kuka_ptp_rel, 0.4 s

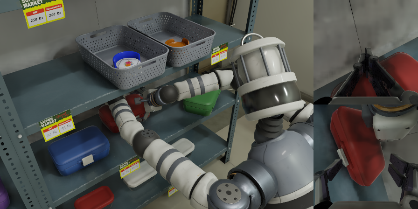R joints 153 -4 69 63 64 53 9, 728 80 91, 77 14 -62, 63 -31 71, 106. L joints 138 11 83 28 112 28 -24, 862 114 93, 80 -37 -48, -46 -88 -9, 0. Torso joints 52. Camera -116 599 834, 64 -48 -60, -61 -79 -2

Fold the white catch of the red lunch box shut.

R: PTP_REL {A1 -1.46, A2 -2.37, A3 0.88, A4 -7.98, A5 2.93, A6 -1.64, A7 -6.36}
L: PTP_REL {A1 1.67, A2 4.56, A3 -5.51, A4 10.21, A5 -4.11, A6 -3.82, A7 9.91}
L: GRIP(0.2)
